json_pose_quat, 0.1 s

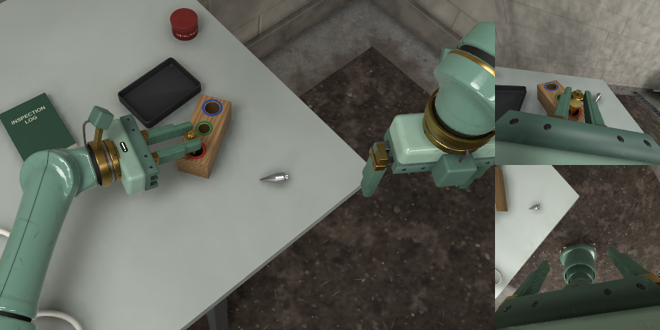R 470 -87 1040, 0 0 -100, 0 -100 0, 110. L 647 190 895, 35 -92 -19, -93 -36 1, 23. Camera 211 164 1608, 47 -7 -88, -11 -99 3
{"right": {"position": [0.470, -0.087, 1.040], "rotation": [0.000, 1.000, -0.002, -0.001], "gripper": 0.110}, "left": {"position": [0.647, 0.190, 0.895], "rotation": [0.365, 0.637, -0.435, 0.521], "gripper": 0.023}}

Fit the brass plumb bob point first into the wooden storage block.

{"left": {"position": [0.648, 0.189, 0.890], "gripper": 0.000}}
